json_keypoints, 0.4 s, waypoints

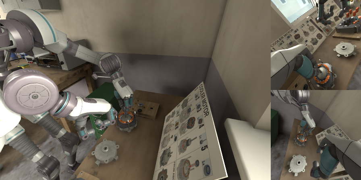R 592 -107 195, 0 0 -100, 58 82 0, 21, tips 24 29 134, 25 87 136, 8 54 93. L 595 116 114, 2 -2 -100, -87 50 -3, 0, tips 21 -45 153, 25 -70 155, 9 -55 79. Base. Camera 811 -359 535, -27 82 -51, 96 28 -4
{"right": {"points": [591.9, -107.1, 315.1, 580.5, -123.4, 195.0, 604.2, -90.0, 195.2], "thumb": [23.7, 29.3, 133.5], "index": [25.1, 87.1, 135.5], "middle": [8.3, 54.4, 93.1]}, "left": {"points": [592.6, 118.3, 234.0, 586.1, 120.9, 113.8, 603.4, 110.9, 114.3], "thumb": [21.2, -45.1, 153.1], "index": [24.7, -70.3, 155.1], "middle": [8.8, -55.4, 78.6]}, "base": [0.0, 0.0, 0.000]}

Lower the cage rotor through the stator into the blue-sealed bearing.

{"right": {"points": [591.7, -107.2, 315.3, 580.3, -123.6, 195.2, 604.1, -89.9, 195.4], "thumb": [23.7, 28.8, 133.4], "index": [24.9, 86.6, 134.9], "middle": [8.1, 54.4, 92.9]}, "left": {"points": [592.6, 118.3, 234.0, 581.8, 123.3, 113.7, 607.7, 108.4, 114.4], "thumb": [24.1, -31.0, 156.1], "index": [22.3, -93.3, 158.1], "middle": [8.8, -53.4, 82.6]}, "base": [0.1, -0.1, 0.000]}
